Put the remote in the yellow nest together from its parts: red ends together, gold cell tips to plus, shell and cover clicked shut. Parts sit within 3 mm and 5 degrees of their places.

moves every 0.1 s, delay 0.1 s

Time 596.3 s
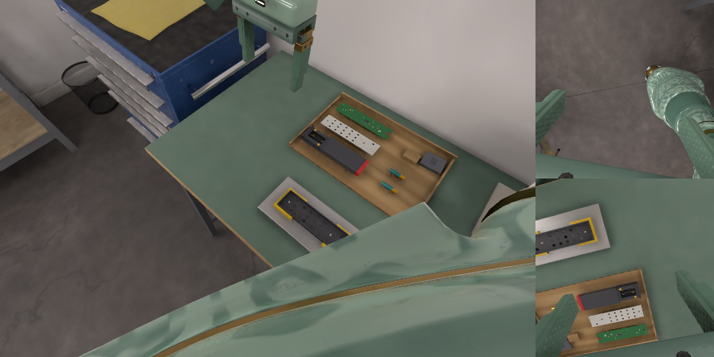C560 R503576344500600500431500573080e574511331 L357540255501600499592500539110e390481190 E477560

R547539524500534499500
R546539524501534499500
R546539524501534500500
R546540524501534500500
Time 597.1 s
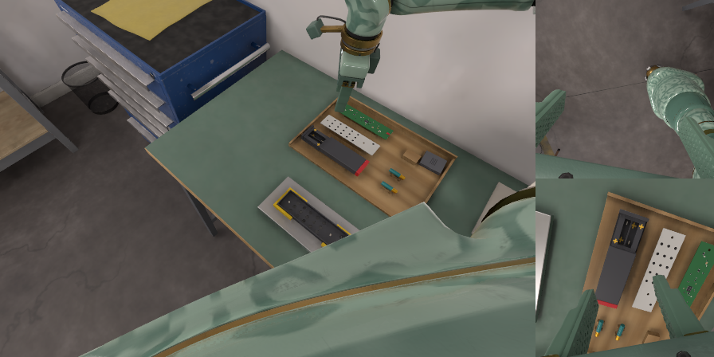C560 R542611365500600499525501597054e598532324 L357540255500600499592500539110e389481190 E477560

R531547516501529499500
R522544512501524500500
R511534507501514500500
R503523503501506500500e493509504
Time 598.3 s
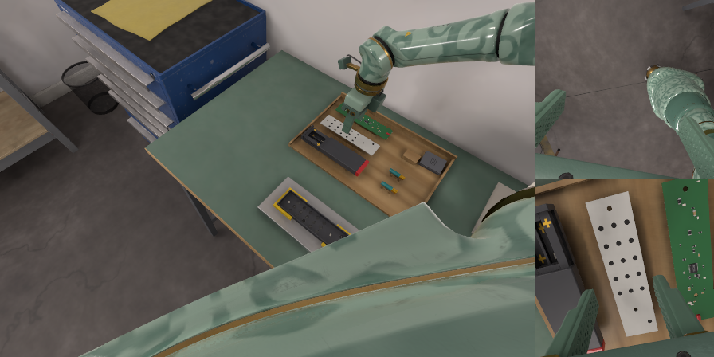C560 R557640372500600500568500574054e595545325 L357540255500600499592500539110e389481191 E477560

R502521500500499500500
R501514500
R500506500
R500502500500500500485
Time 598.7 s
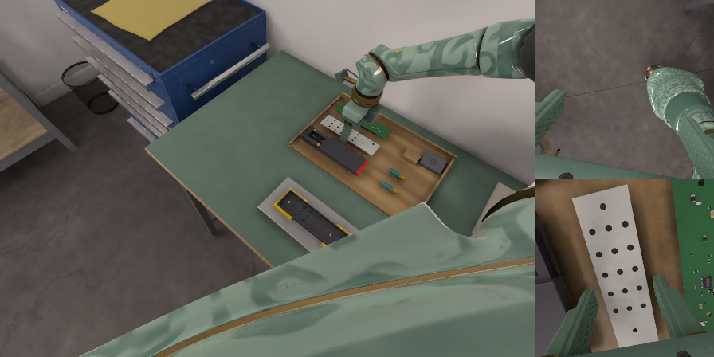C560 R558649372500600500567500575054e592550326 L357540255500600499592500539110e389481190 E477560

hold
hold
R500499499
R500498499
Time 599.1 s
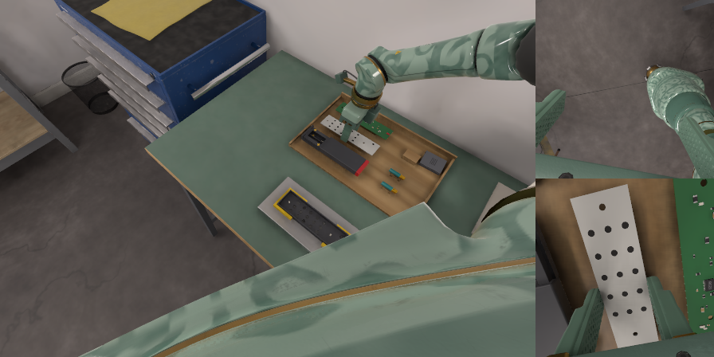C560 R558650372500600500567500575043e592551326 L357540255500600499592500539110e389481190 E477560

R500493500500500500495
R500485499
R497474492
R493467483
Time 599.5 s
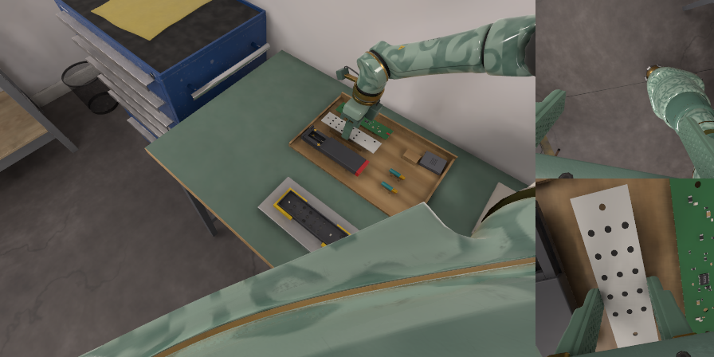C560 R558645372500600500567500575043e593549325 L357540255500600499592500539110e389481190 E477560

R486472467
R479482453
R476491446
R475496444499501500500
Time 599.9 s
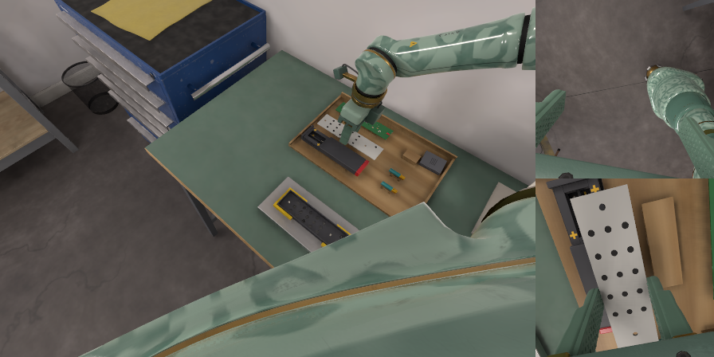C560 R551635357500600501567500575043e601542322 L357540255500600499592500539110e389481191 E477560

R475499443
R475501443e496502503
R475502443
R475502445
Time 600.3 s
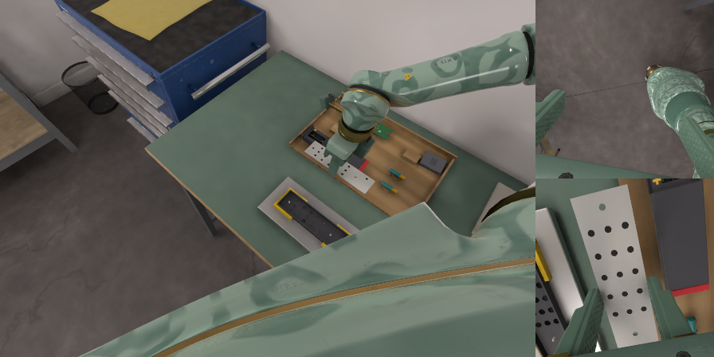C560 R540635333500600500567500574043e602542321 L357540255500600499592500539110e389481191 E477560

R477504449
R480506456
R486507469
R492507482
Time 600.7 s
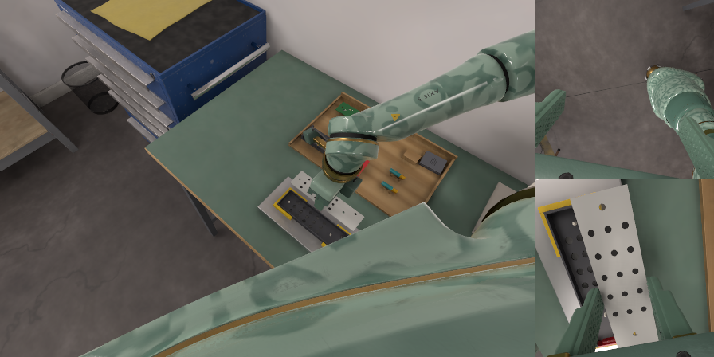C560 R531636313500600500567500574043e595547324 L357540255500600499592500539110e390481191 E477560

R497505492
hold
hold
hold
R497504497
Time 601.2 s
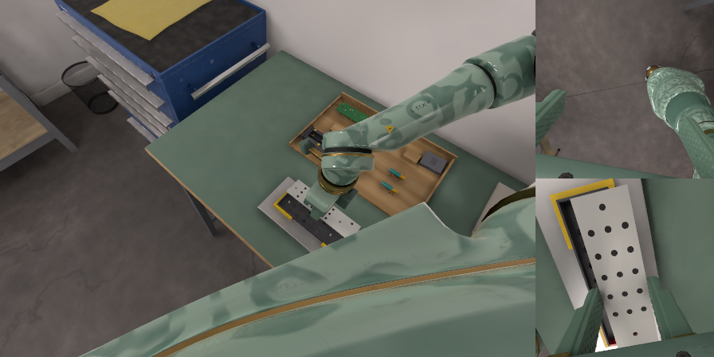C560 R530638310500600499567501574043e593550326 L357540255500600499592500539110e390481190 E477560

R495510494
R493514491501499499500
R492516491
R495514493
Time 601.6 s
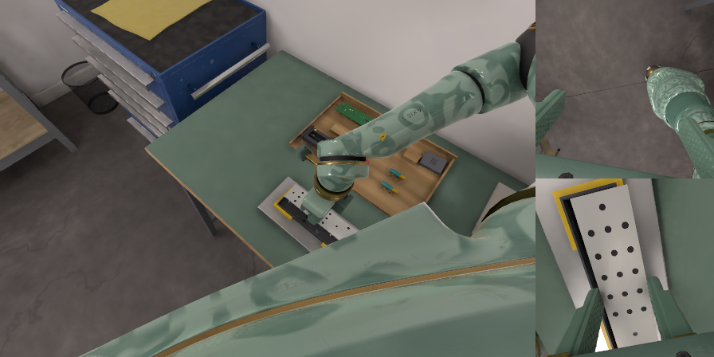C560 R528642308500600500567500574043e589553327 L357540255500600499592500539110e390481190 E477560

R499510497
hold
R500501500
hold
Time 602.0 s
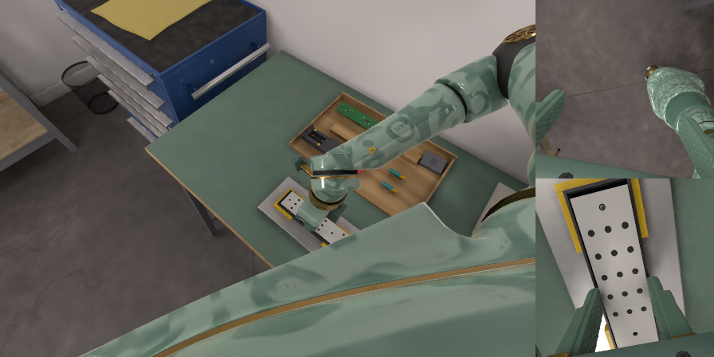C560 R527646306500600500567499575043e586557327 L357540255500600499592500539110e390481191 E477560

hold
R500500500500500500510
hold
hold
hold
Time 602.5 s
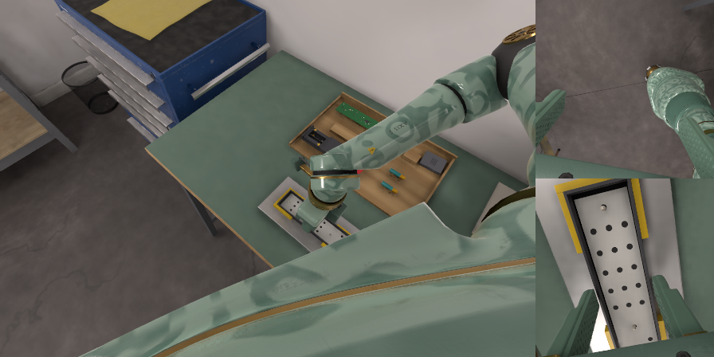C560 R526646306500600500567499574053e586557327 L357540255500600499592500539110e390481191 E477560

R500498499
R500491499
R502483502
R509477515e515479498
